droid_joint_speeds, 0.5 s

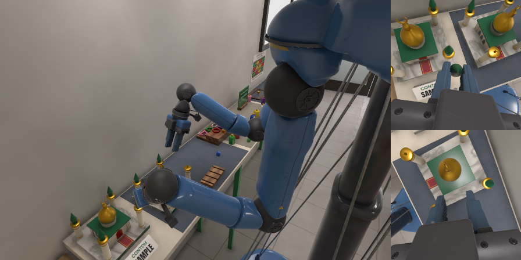R joints -28 25 100 16 -109 -42, 516 82 205, 9 35 -93, 97 -23 1, 34. L joints 43 -6 131 40 -105 -52, 415 342 198, 59 -29 -75, -45 -89 0, 19. Torso joints 766. Base. Camera -8 714 754, 47 -72 -50, -84 -54 -1

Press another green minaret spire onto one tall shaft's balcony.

[0.46, -0.39, 0.56, 0.07, -0.03, -0.04, 0.64, -0.88, -0.03, 0.07, -0.53, 0.04, 0.46, 1.00, 0.000, 0.000, 0.000, 0.000]
